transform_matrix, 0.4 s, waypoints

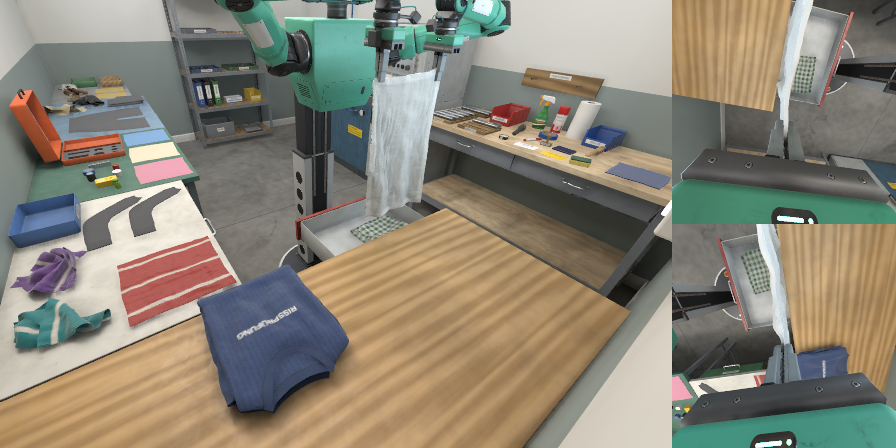R 435 -116 1402, 0 0 -100, 100 -1 0, 3. L 434 136 1384, -1 1 -100, -100 0 1, 3. Base. Camera 1130 -772 1555, -66 49 -58, 58 81 3
right matrix: 0.005 1.000 -0.003 0.435 1.000 -0.005 -0.004 -0.116 -0.004 -0.003 -1.000 1.402; gripper: 0.003
left matrix: -0.004 -1.000 -0.009 0.434 -1.000 0.003 0.007 0.136 -0.007 0.009 -1.000 1.384; gripper: 0.003
base: 0.000 0.000 0.000

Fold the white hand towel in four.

right matrix: -0.001 1.000 -0.006 0.436 1.000 0.001 -0.006 -0.116 -0.006 -0.006 -1.000 1.357; gripper: 0.001
left matrix: 0.005 -1.000 0.000 0.434 -1.000 -0.005 -0.001 0.137 0.001 0.000 -1.000 1.339; gripper: 0.001
